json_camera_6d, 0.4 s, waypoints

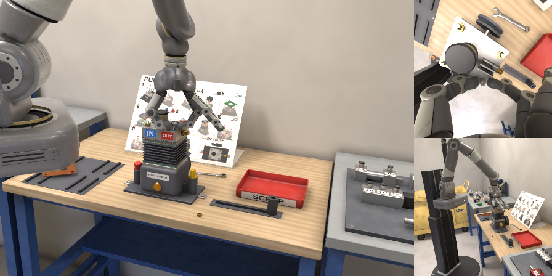R -91 -26 1169, -4 94 33, 98 -2 18, 16, tips 0 -21 158, 30 125 157, 0 18 160, -30 125 157. Base. Camera 1354, 4 -94 -33
{"arm": {"position": [-0.091, -0.026, 1.169], "rotation": [-0.173, -0.327, 0.929, 0.984, -0.020, 0.176], "gripper": 0.016, "thumb": [0.000, -0.021, 0.158], "index": [0.030, 0.125, 0.157], "middle": [0.000, 0.018, 0.160], "ring": [-0.030, 0.125, 0.157]}, "base": [0.000, 0.000, 0.000]}

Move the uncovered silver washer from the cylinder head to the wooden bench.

{"arm": {"position": [-0.091, -0.026, 1.169], "rotation": [-0.172, -0.327, 0.929, 0.984, -0.020, 0.176], "gripper": 0.002, "thumb": [0.000, -0.014, 0.158], "index": [0.030, 0.125, 0.157], "middle": [0.000, 0.010, 0.160], "ring": [-0.030, 0.124, 0.158]}, "base": [0.000, 0.000, 0.000]}
